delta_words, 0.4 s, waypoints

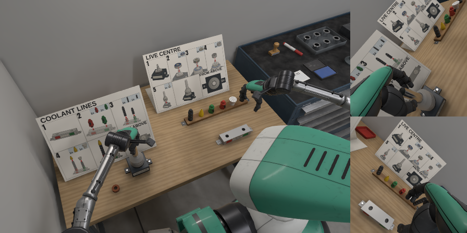R 297 837 742, 0 100 -1, -50 1 86, 58, tips 14 10 124, 24 83 125, 6 83 125, -10 40 66, -21 39 59. L -172 916 581, 0 100 -1, -4 -1 -100, 27, tips 15 -26 124, 24 -68 126, 6 -68 125, -10 -40 65, -21 -39 58. Base. Camera 1932, -1 78 63, 100 1 0

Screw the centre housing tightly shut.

R right 0t500500500i500500500m500500500r500500500l500500500 L up 1 away 1 ccw 47t500500500i500500500m500500500r500499500l500500501 B500500500
